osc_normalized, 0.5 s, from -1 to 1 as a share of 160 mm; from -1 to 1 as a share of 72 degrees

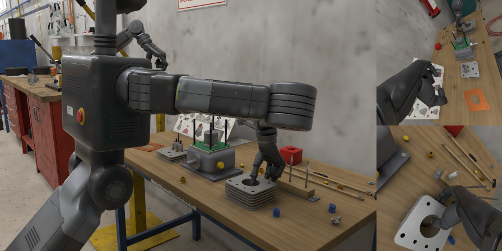R 401 -270 803, -44 0 -90, 90 0 -44, 49, tips 15 15 124, 24 79 125, 6 79 125, -10 40 66, -22 39 59. L 410 364 1114, 0 0 -100, -50 87 0, 21, tips 17 -22 106, 17 -72 107, 6 -44 74, -10 -41 66, -22 -39 60. Base. Camera -352 -892 1233, 58 78 -24, 80 -60 -1

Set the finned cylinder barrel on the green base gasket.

[-0.002, -0.004, -0.011, 0.000, 0.000, 0.000, 0.15, -0.001, 0.030, 0.000, 0.000, -0.032, 0.000, 0.000, -0.032, 0.000, 0.000, 0.000, 0.000, 0.000, 0.000, 0.000, 0.000, 0.000, 0.000, 0.000, 0.000, 0.000, 0.55, 0.000, 0.000, 0.000, 0.000, 0.000, 0.000, 0.000, 0.000, 0.000, 0.000, 0.000, 0.000, 0.000, 0.000, 0.000, 0.000, 0.000, 0.000]
